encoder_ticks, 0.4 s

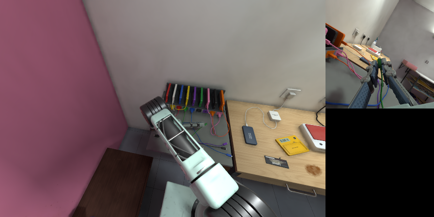R joints -46 87 -11 75 -57 97 114, 481 39 122, 20 -97 11, -70 -7 71, 11. Torso joints 412. Base. Camera -5 154 785, 63 16 -76, 24 -97 0
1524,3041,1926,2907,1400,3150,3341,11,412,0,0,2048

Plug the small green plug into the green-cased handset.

1492,3036,1910,2965,1286,3095,3244,0,412,0,0,2048
